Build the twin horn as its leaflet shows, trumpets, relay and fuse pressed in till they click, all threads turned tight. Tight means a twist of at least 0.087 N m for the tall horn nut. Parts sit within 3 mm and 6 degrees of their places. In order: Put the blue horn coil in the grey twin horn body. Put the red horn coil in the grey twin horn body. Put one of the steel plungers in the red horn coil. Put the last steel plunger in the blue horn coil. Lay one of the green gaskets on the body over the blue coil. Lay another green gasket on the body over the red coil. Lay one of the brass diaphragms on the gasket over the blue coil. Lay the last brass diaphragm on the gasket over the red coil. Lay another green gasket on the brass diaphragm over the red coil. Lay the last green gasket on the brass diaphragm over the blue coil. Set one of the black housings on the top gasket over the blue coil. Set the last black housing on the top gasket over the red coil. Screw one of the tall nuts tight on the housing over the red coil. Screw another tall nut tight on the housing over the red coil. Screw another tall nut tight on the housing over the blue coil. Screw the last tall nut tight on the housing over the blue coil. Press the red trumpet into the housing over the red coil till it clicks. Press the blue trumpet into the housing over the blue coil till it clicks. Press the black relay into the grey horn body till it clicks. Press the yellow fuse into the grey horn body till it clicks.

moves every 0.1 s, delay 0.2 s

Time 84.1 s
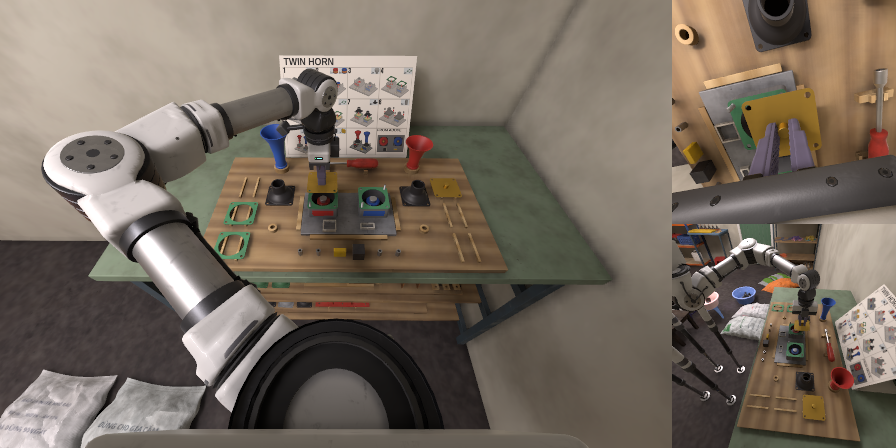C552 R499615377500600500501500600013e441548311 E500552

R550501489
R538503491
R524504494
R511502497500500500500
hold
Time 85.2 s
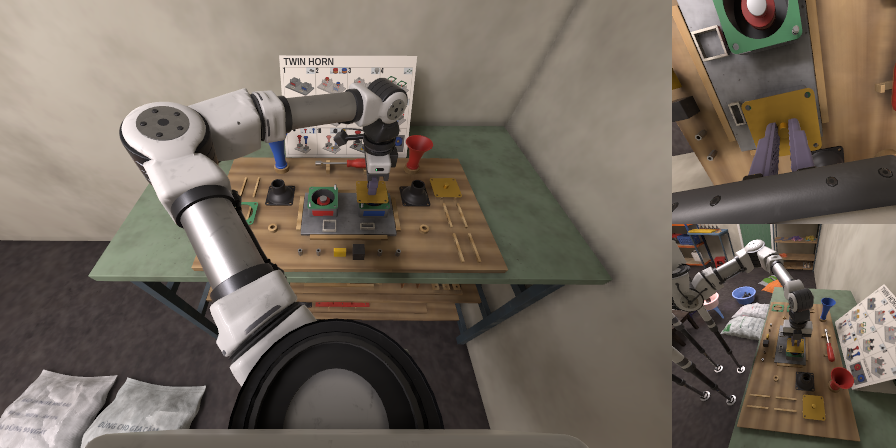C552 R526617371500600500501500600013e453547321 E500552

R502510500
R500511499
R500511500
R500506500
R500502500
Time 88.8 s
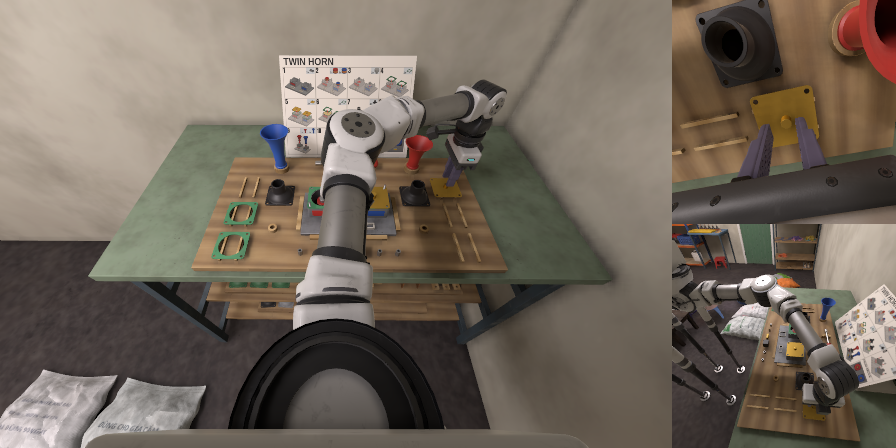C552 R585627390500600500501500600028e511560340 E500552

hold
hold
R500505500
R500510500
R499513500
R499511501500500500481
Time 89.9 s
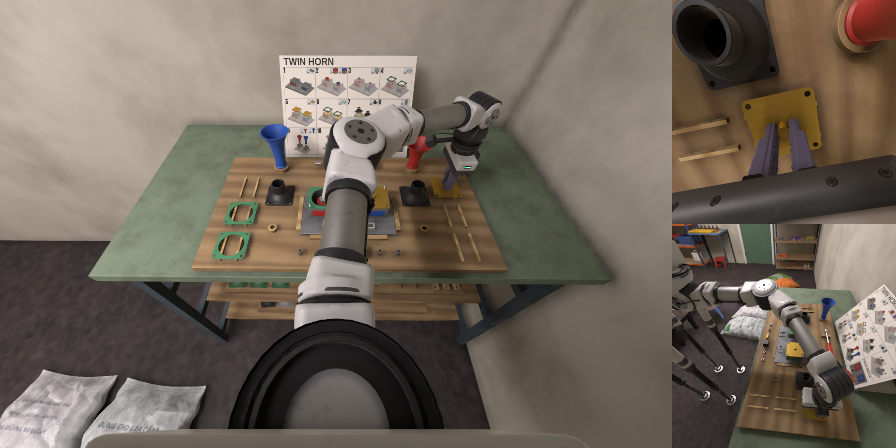C552 R585632391500600500501500600013e511563340 E500552

hold
R500501500
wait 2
R500495500
R499487500
R495472499
R488462497
R474465494
R461476492
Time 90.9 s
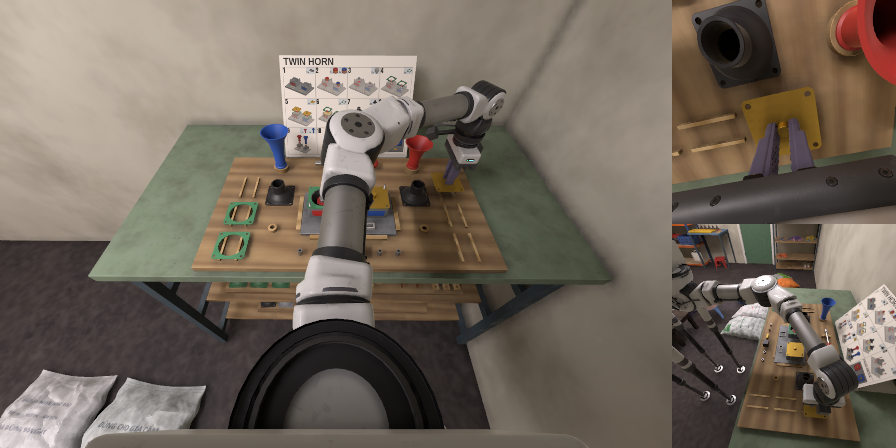C552 R583622390500600500501500600013e508557339 E500552

R452488491
R448496489
R447500489
R448501489500500501500
R448501489e455492483
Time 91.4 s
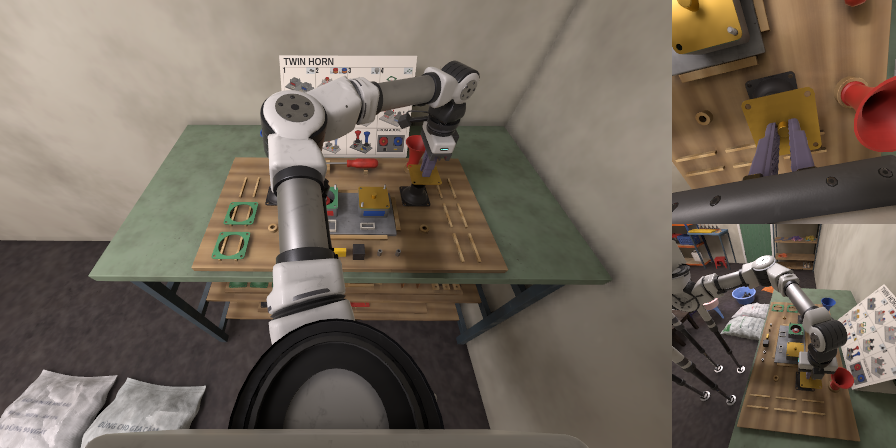C552 R561615386500600500501500600013e488551337 E500552

R448500489e456492480
R447500489e457494478
R448500489
R448500490
R448500490
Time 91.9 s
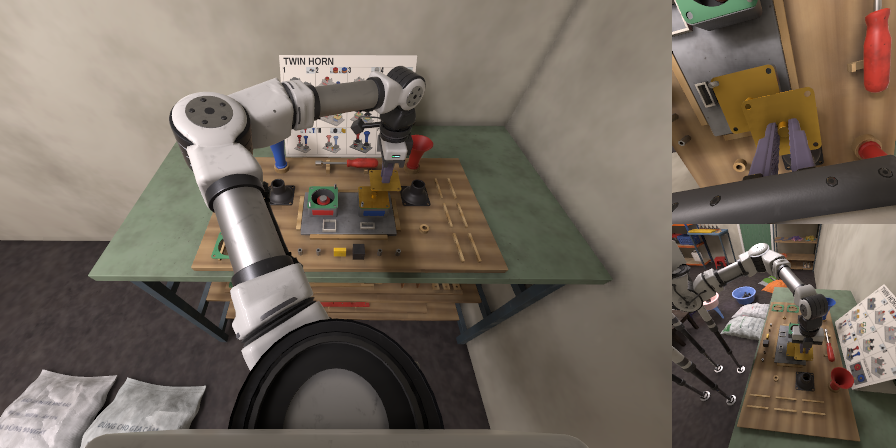C552 R533615380500600501501499600013e463547327 E500552

R448500489
R449500489
R451500490
R455501491
R466502493
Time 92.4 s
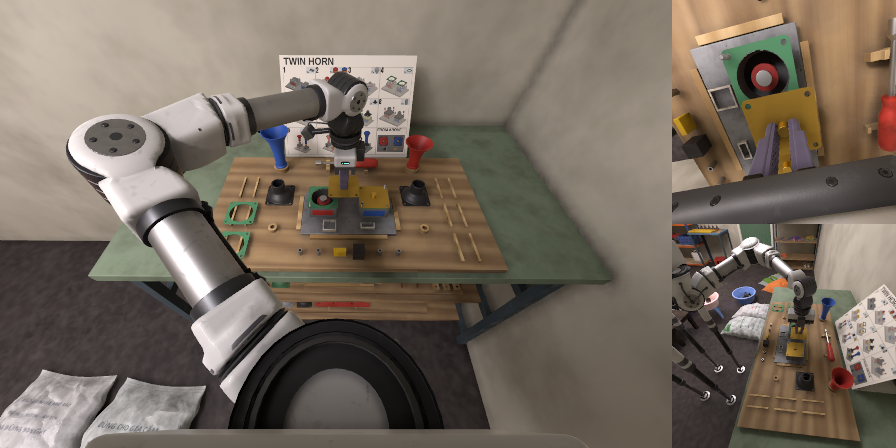C552 R503615374500600500501500600013e440547309 E500552

R478504496
R489503498
hold
hold
hold
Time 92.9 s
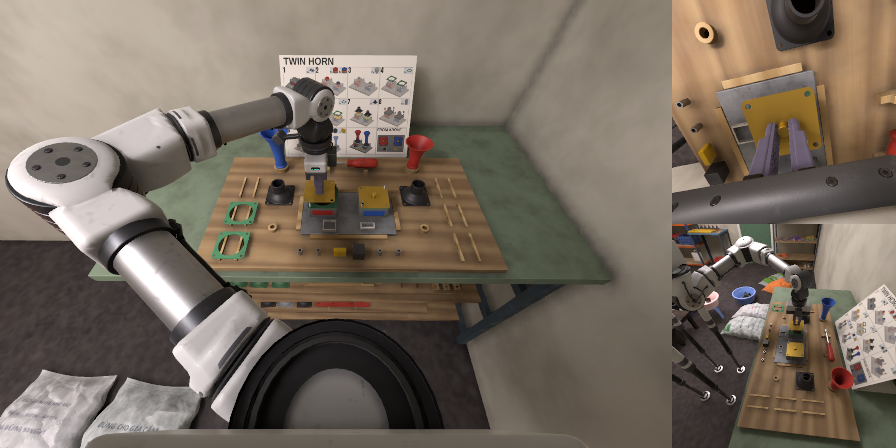C552 R492616371500600500501500600013e434547303 E500552

R504501500
R508503500
R507507500
R503510500
R500511500
R500510500
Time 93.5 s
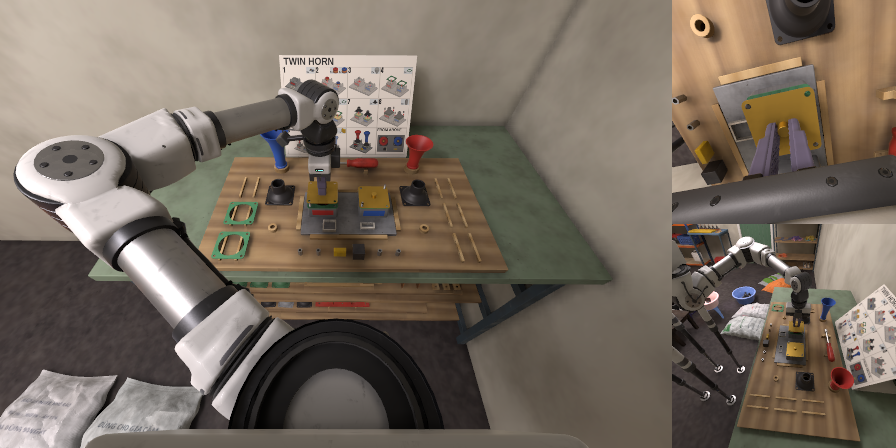C552 R494619371500600500501500600013e435548305 E500552

R500506500
hold
hold
R500501500500500500510
R500501500500500500509
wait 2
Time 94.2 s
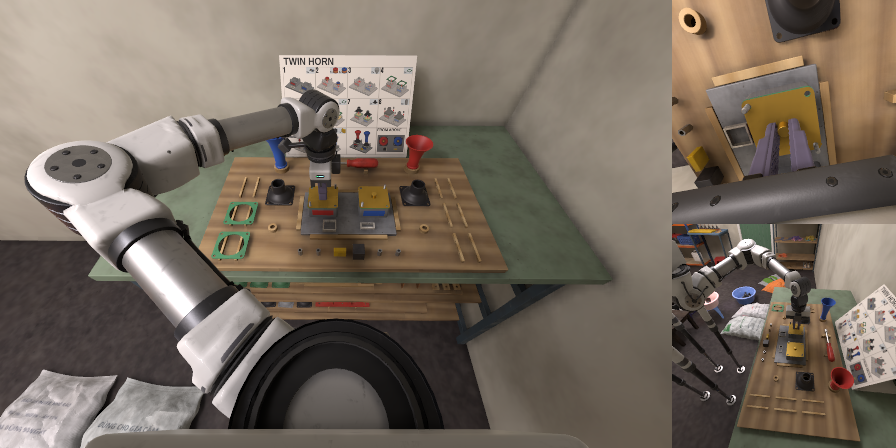C552 R494622371500600500501500600013e435550305 E500552

hold
hold
R500494500
R500484500
R491478499
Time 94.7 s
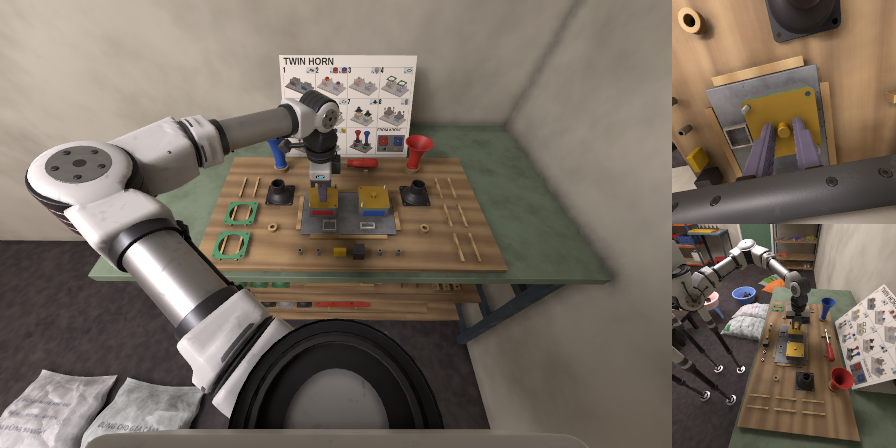C552 R494621371500600500501500600022e435550305 E500552

R475477497
R461482496500500500540
R453491496500500500540
R449498495500500500540
R448500495500500500540
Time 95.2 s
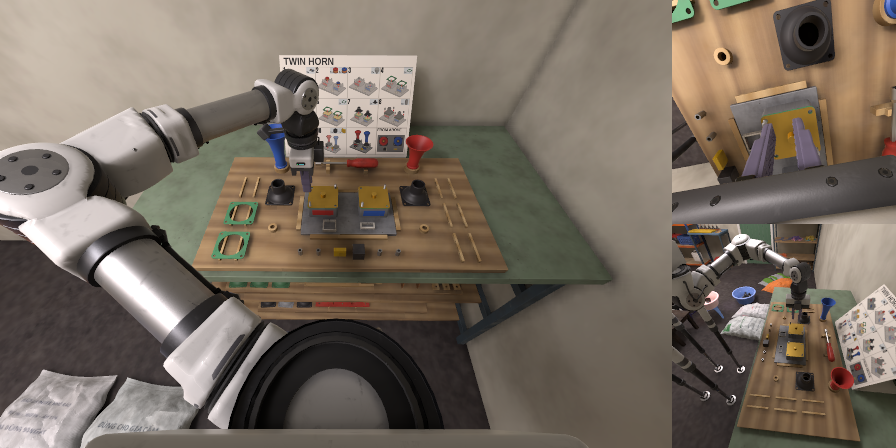C552 R480612370500600500501500600022e429546295 E500552

R448500495500500500540
R448501495500500500540
R449506496500500500532
R451514496
R459523496
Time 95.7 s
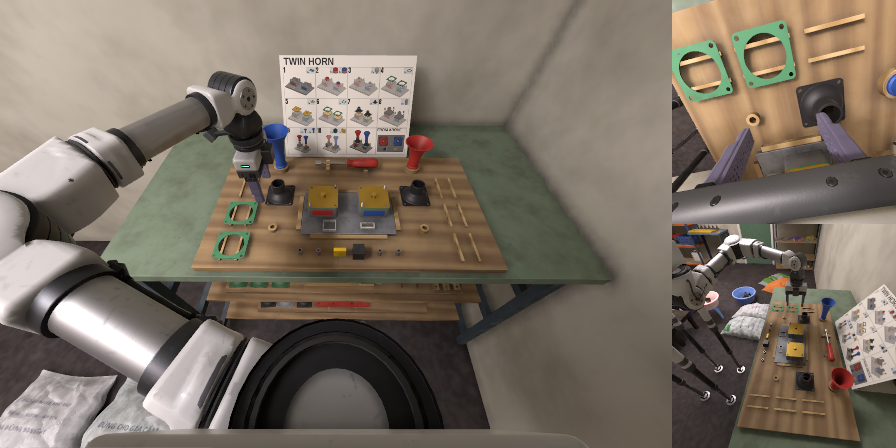C552 R452613367501600500502500600089e422549282 E500552

R470533498
R482535499
R492528500
R498516500
hold
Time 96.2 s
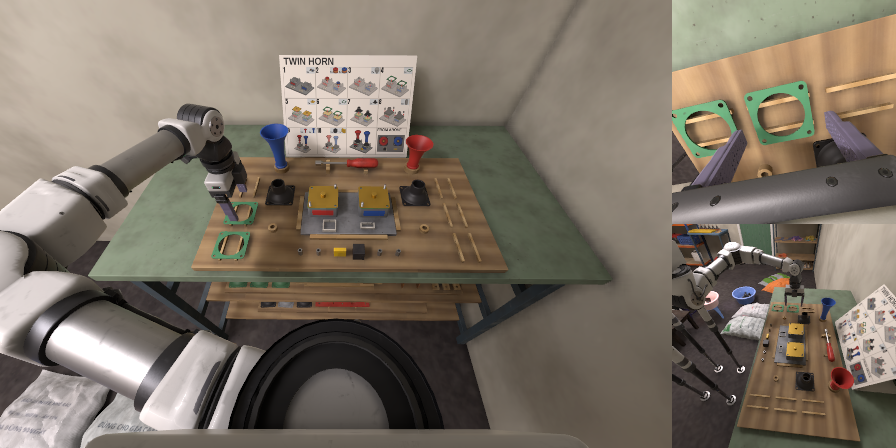C552 R438627366501600500502500600092e419557278 E500552

hold
hold
hold
R500507499
R499512498
R500510498
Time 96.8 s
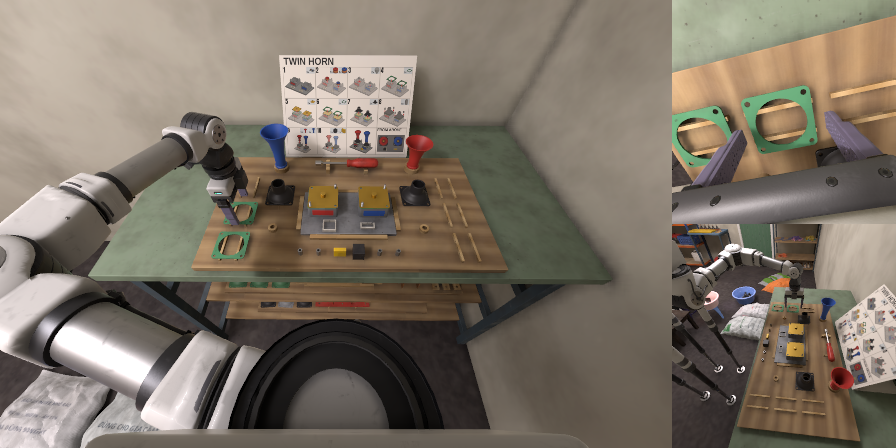C552 R437629366500600500502500600092e418559278 E500552

R501505499500500500484
hold
R499500500
hold
hold
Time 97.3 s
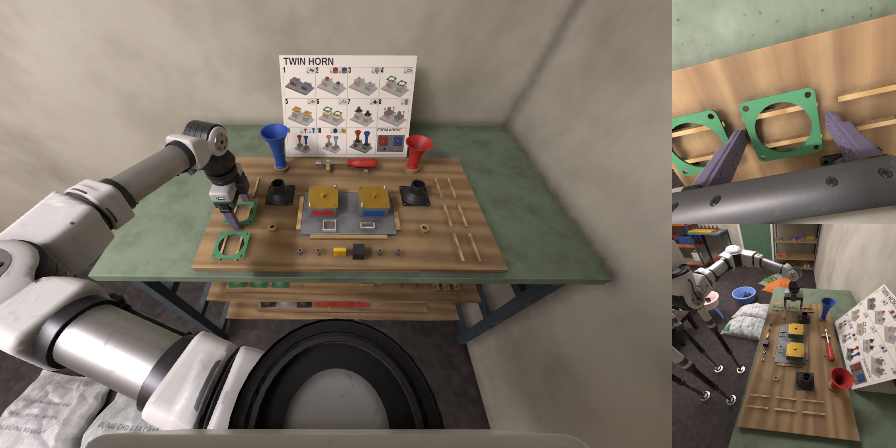C552 R437633365500600500502500600088e418560278 E500552

hold
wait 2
R500494500
R501486500
R506471500
R514461501
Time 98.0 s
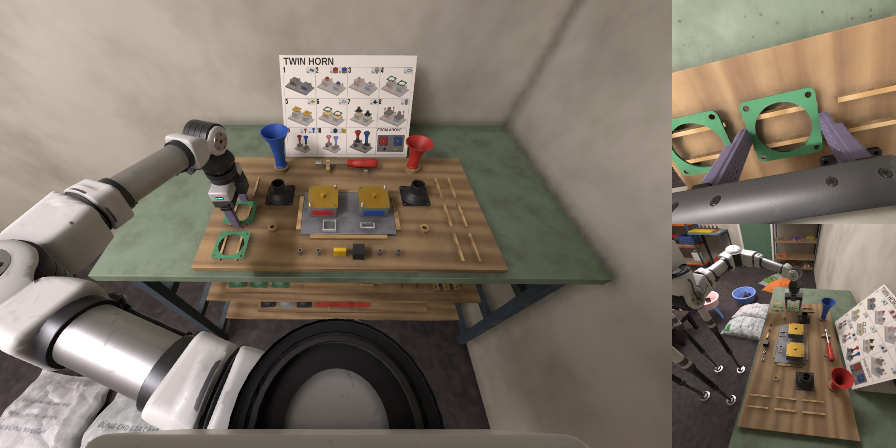C552 R437632365500600500502500600079e418560278 E500552

R530467503
R545479505
R554491506
R556497507499501500500
R557500507
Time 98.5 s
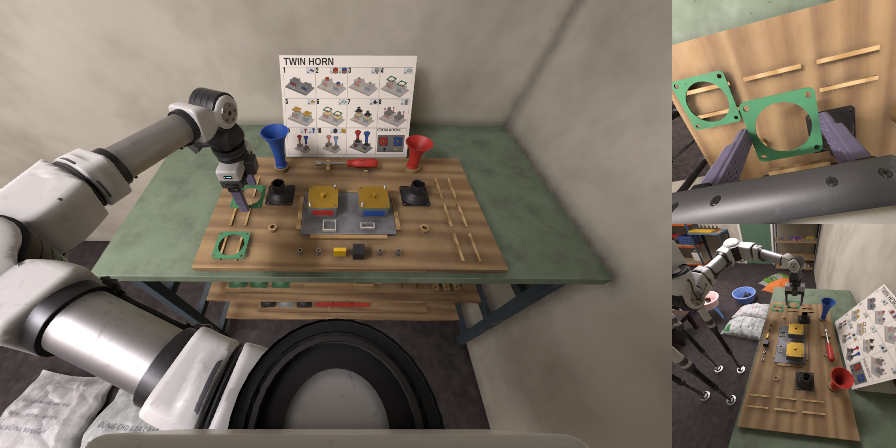C552 R452616367500600500502500600079e422551283 E500552

R557500506500500500500
R555501506
R551501505
R539503504
R525504503
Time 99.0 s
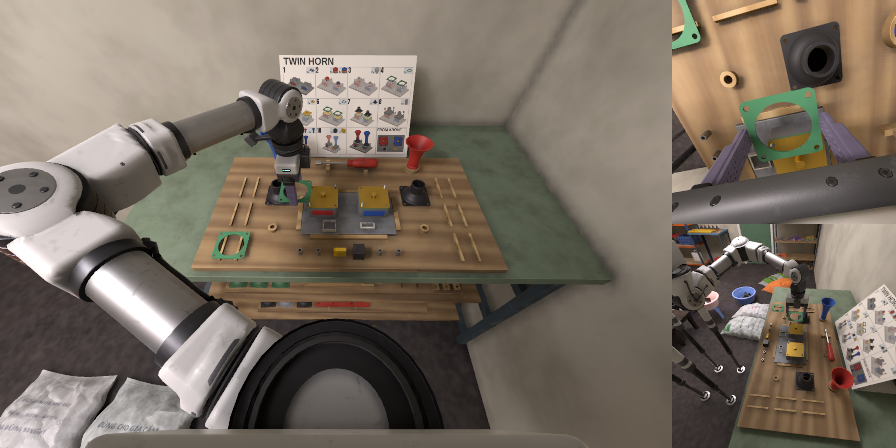C552 R480616370500600500502500600079e429549296 E500552

R512503502
hold
R500500500
hold
hold
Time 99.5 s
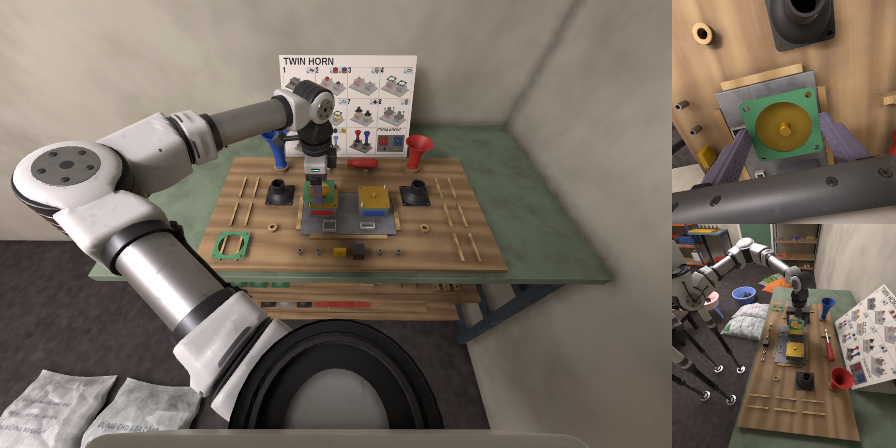C552 R492618371500600500502500600079e434549303 E500552

hold
R505501500
R509503500
R507507500
R503509500
R500510500
R500509500
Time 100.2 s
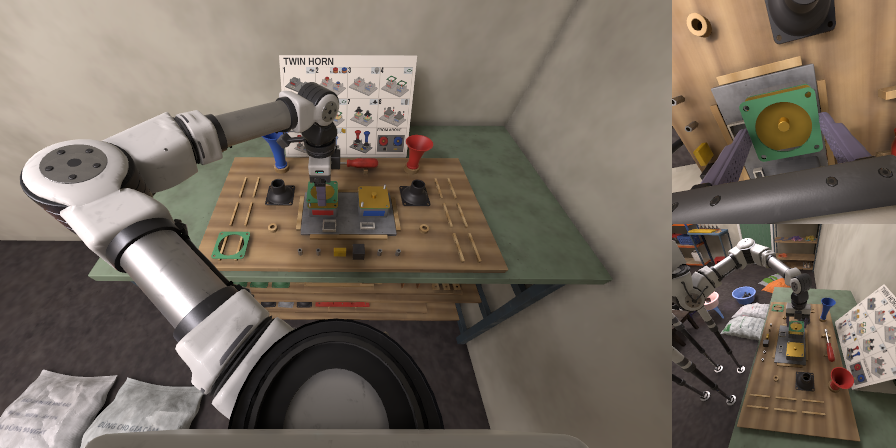C552 R494619371500600500502500600079e435549305 E500552

R500506500
hold
hold
R500501500500500500510
R500500500500500500506
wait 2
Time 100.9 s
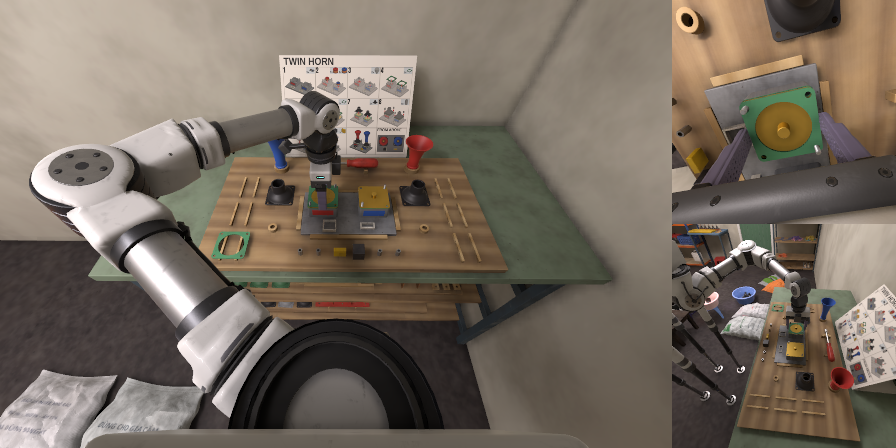C552 R494623371500600500502500600079e435551305 E500552

hold
hold
R500493500
R500480500
R491475495
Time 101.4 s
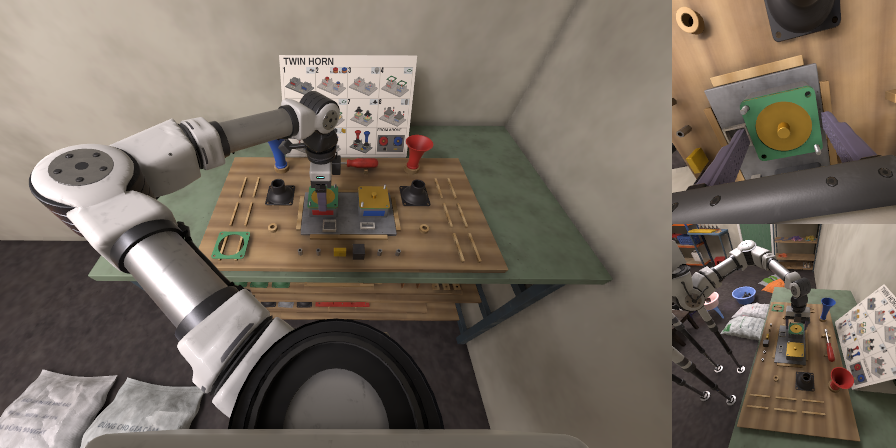C552 R494622371500600500502500600085e435551305 E500552

R476480486
R464493479500500500506
R458504477e478498462
R456511476
R456513476
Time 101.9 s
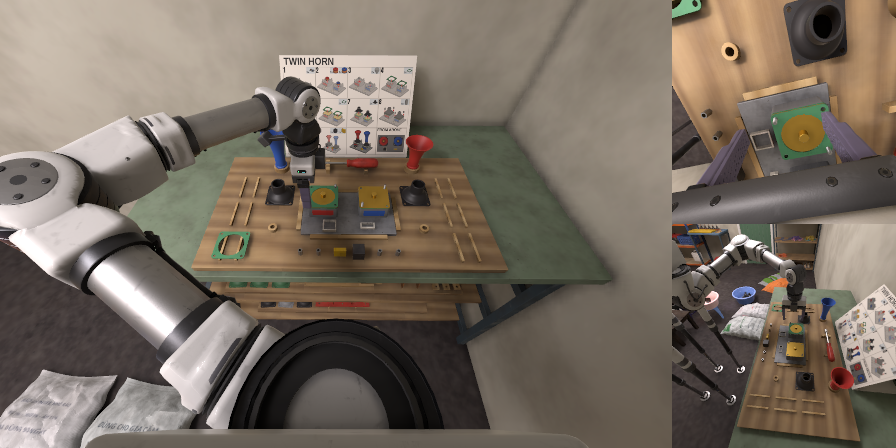C552 R483614365500600501502499600086e430547296 E500552

R456514475
R456513475
R456513476
R456513476
R457513476
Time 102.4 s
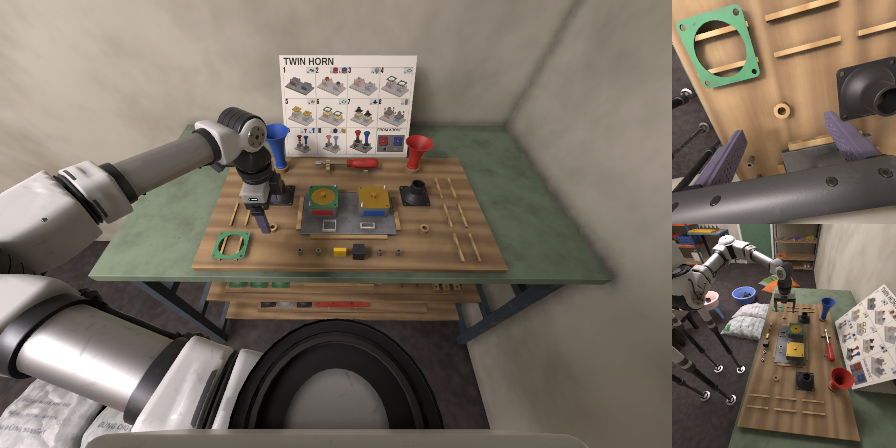C552 R457622350500600501502499600091e418550270 E500552

R459513477
R466512482
R477511488
R488508493
R495504497
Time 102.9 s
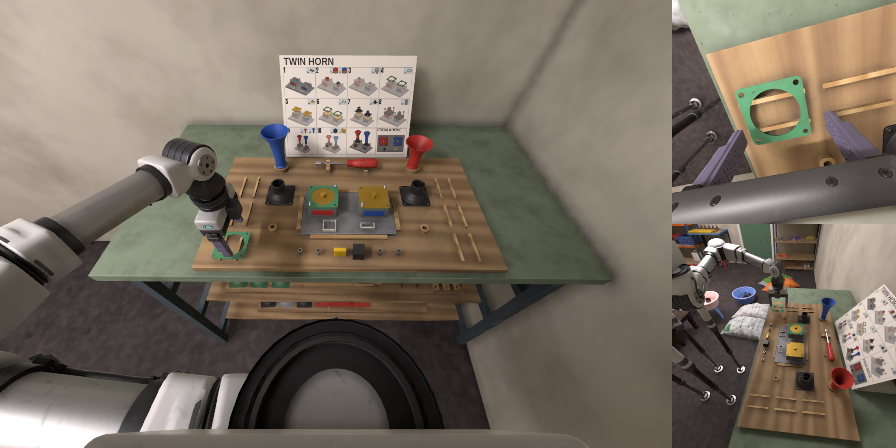C552 R439628340500600500502500600091e415554255 E500552

R499501500500499500500
hold
hold
R501506499
R501511499
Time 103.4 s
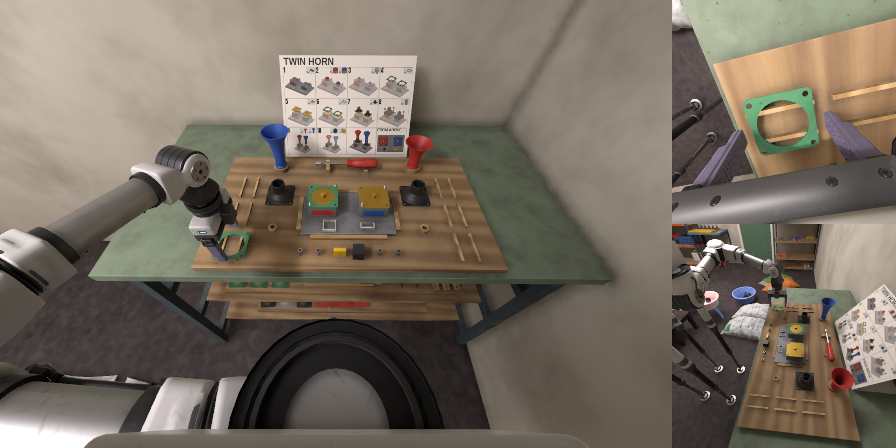C552 R437630339500600500501500600091e414555253 E500552

R501509500
R501504500500500500485
R500501500
hold
R499500500
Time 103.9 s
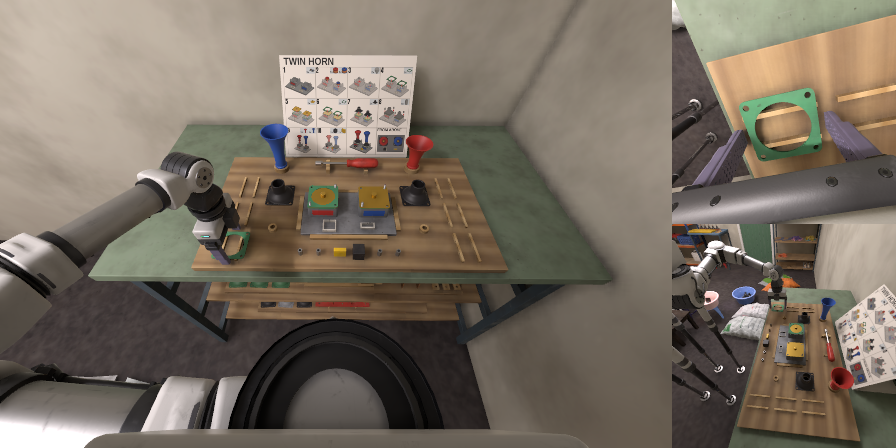C552 R437633339500600500501500600091e414557253 E500552

hold
hold
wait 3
R500494500
R501485501
R506471502
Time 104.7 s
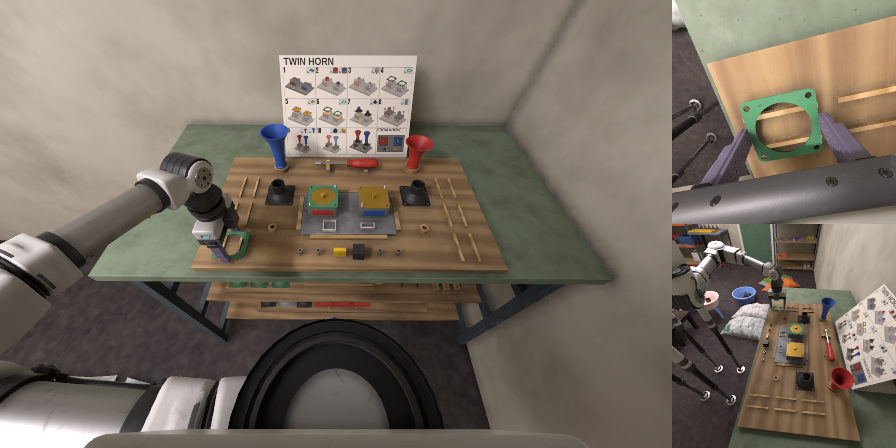C552 R437633339500600500501500600079e414557253 E500552

R514462504
R530467510
R545480516
R553492519499501500500
R555498520
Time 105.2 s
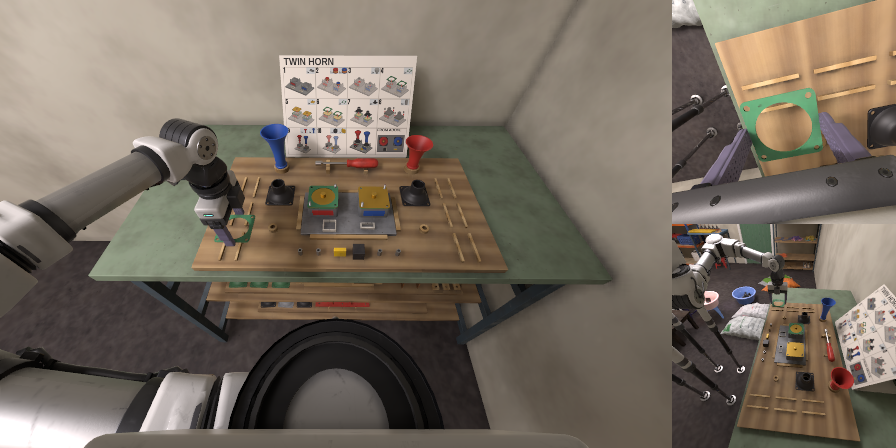C552 R446618342500600501501499600079e416549256 E500552

R555500520500500500500
R555500519
R555500519
R555500520
R554500520
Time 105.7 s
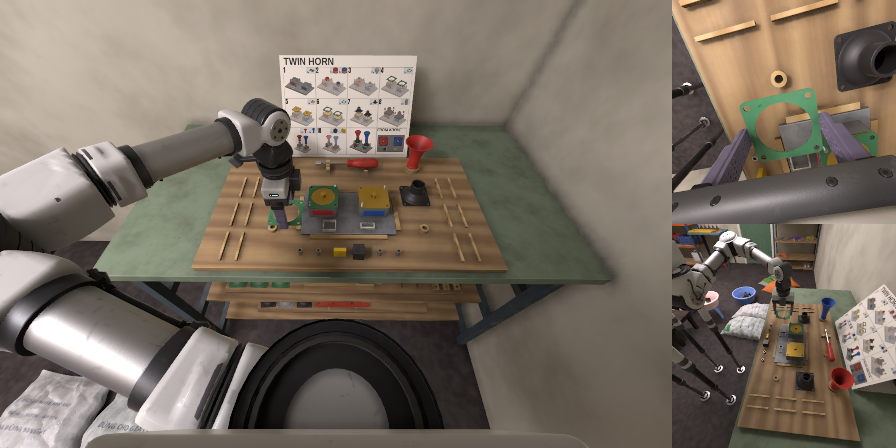C552 R476616353500600500502500600079e422545279 E500552

R554500520
R555500520
R555499520
R553500519
R550501518
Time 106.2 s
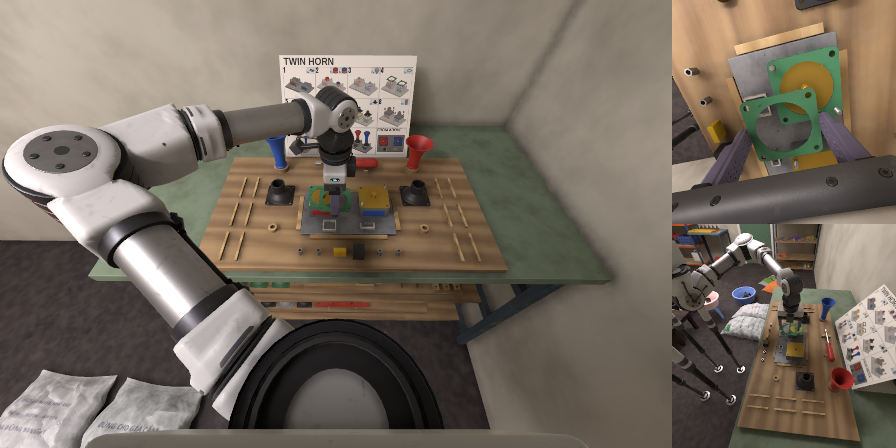C552 R505616364500600499502501600079e436544304 E500552

R539502514
R525503509
R511503504
hold
R500500500
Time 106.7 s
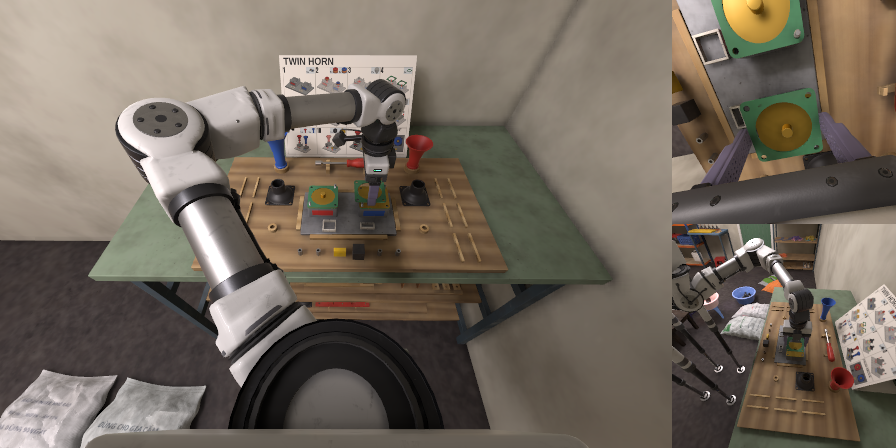C552 R526617371499600500502500600079e452546320 E500552

hold
R501500500
R505501500
R508503500
R506507500
R502509500
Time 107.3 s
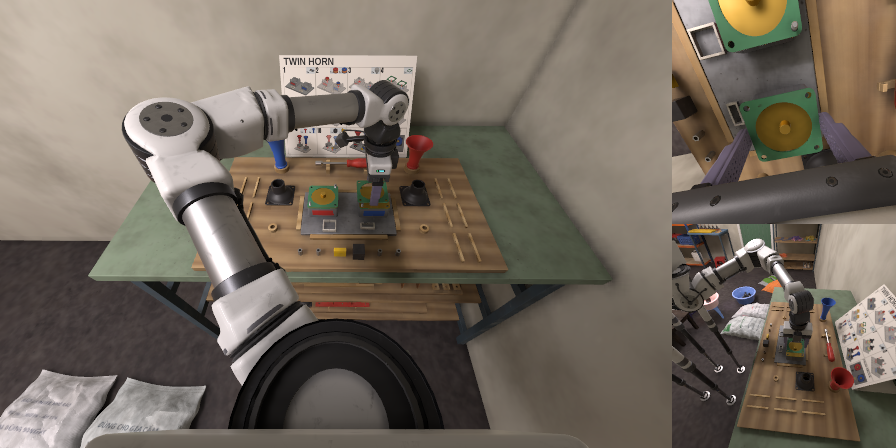C552 R527618371500600500502500600079e453546321 E500552

R500510500
R500509500
R500506500
hold
hold
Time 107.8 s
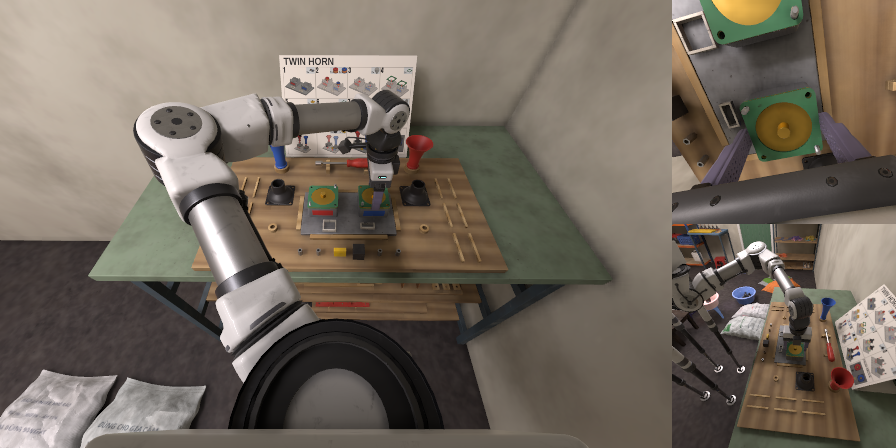C552 R528623371500600500502500600079e454548322 E500552

R500500500500500500510
R500500500500500500506
hold
hold
R500493500
R500480500
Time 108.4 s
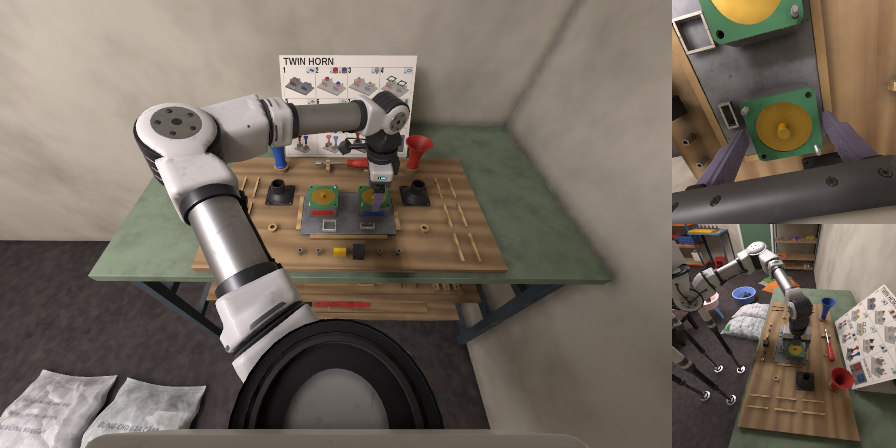C552 R528623371500600500502500600085e454548322 E500552

R509474503500498500500
R526479509500494500500
R541491514500491500466
R547502518500489500500
R548509518500489500500
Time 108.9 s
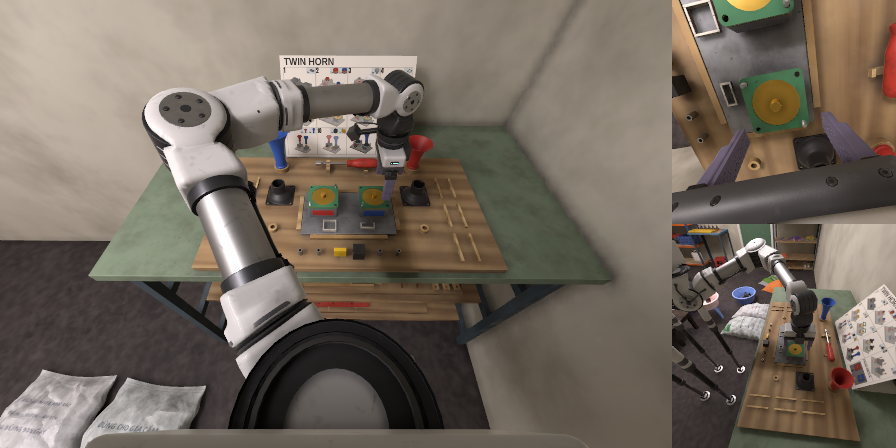C552 R538613375500600500494500600085e463544326 E500552

R546511517500489500500
R538511514500491500500
R526511510500494499500
R515508506501497499500
hold
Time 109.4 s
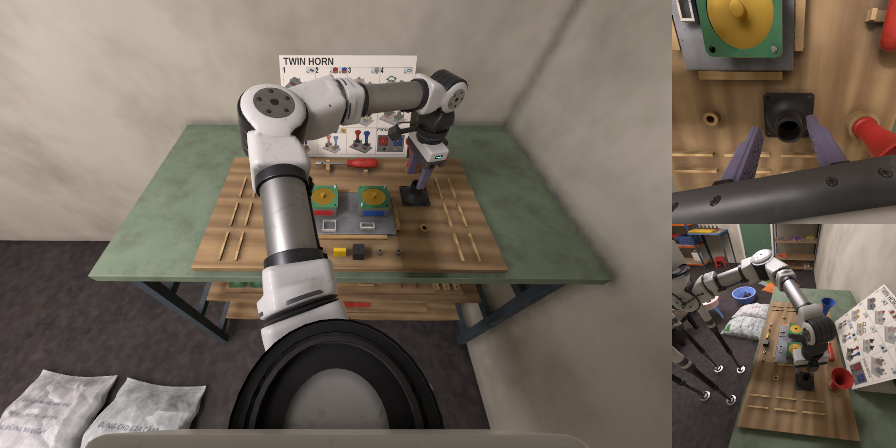C552 R558618382499600499478501597051e481548335 E500552

hold
hold
hold
R500506500
R500513500
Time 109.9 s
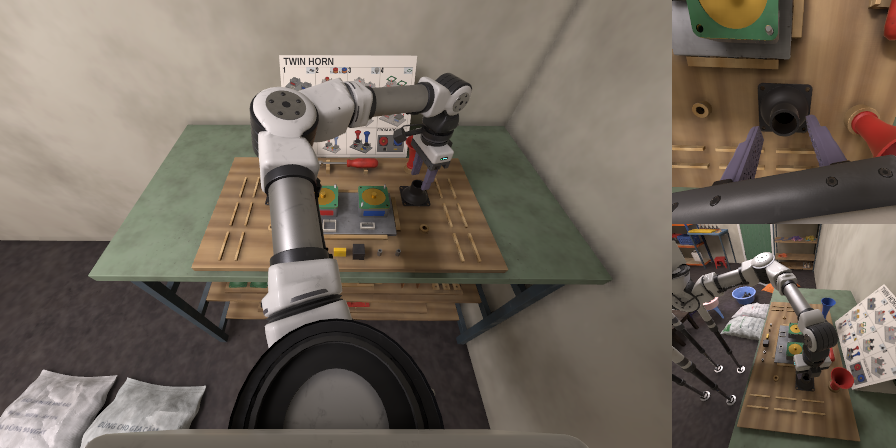C552 R561620383500600500476500597051e485550336 E500552

R500516501
R499513501500499500480
R499508500
R500504500
hold
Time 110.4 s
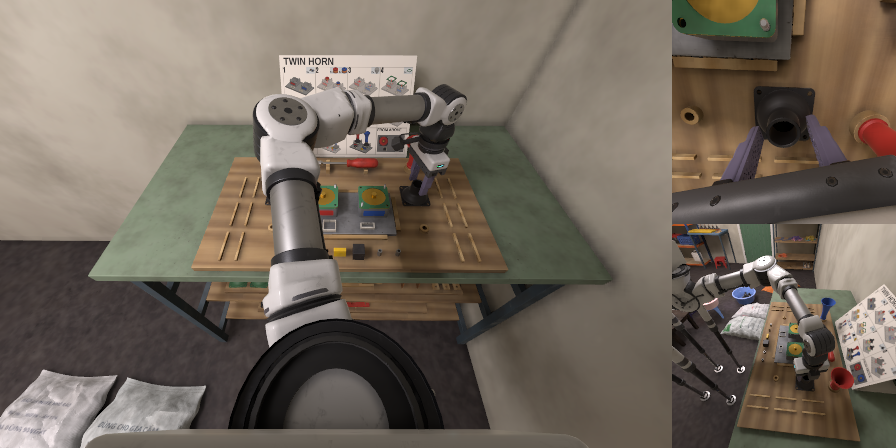C552 R561626383500600500475500597051e485553337 E500552

R500501500
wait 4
R500493500
R499483500
R496469498
R490461496
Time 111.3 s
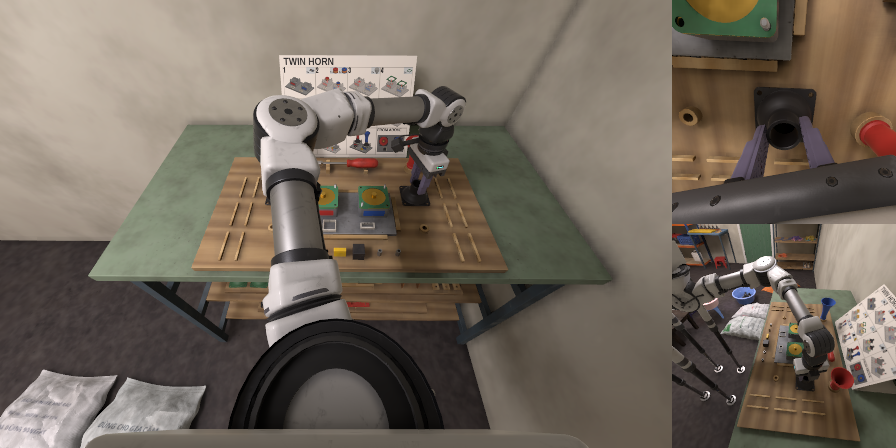C552 R561625383500600500475500597037e485552336 E500552

R477464491
R464473487
R455486484e457499484
R452495483e454506482
R453501483e457503479
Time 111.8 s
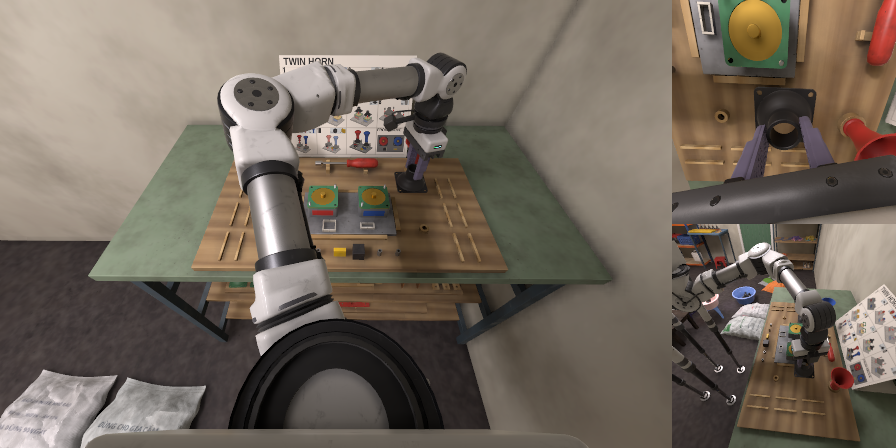C552 R551609380500600501475500597037e475543331 E500552

R457501484500501501500e463499478
R467502487
R479504492
R490504497
hold
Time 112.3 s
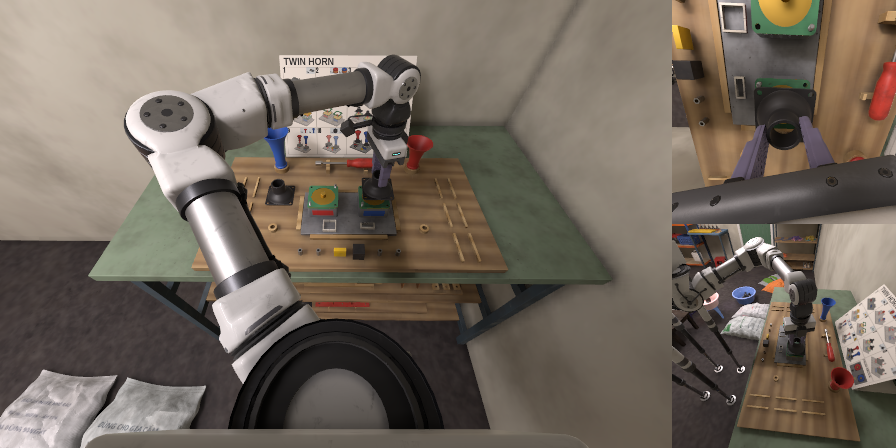C552 R529608371500600501476499597037e454544321 E500552

hold
hold
R504501501
R507503502500499500500
R506506501
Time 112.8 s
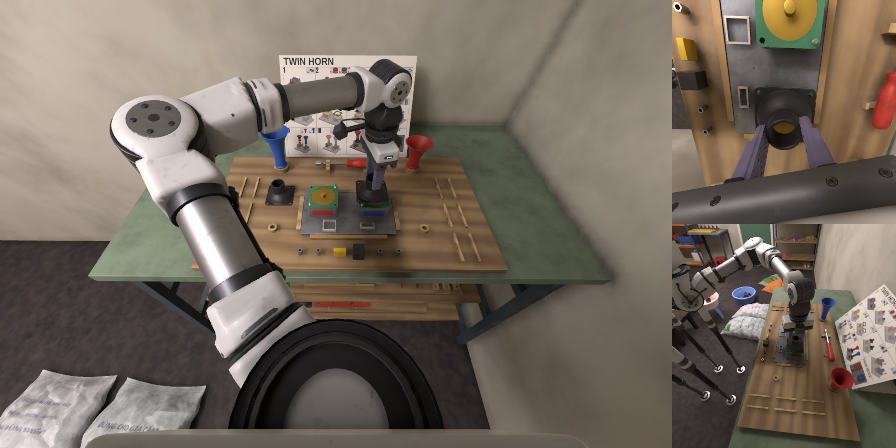C552 R526609371500600500476500597037e452545319 E500552

R503509500
R500509500
R500508500
R500505500
hold
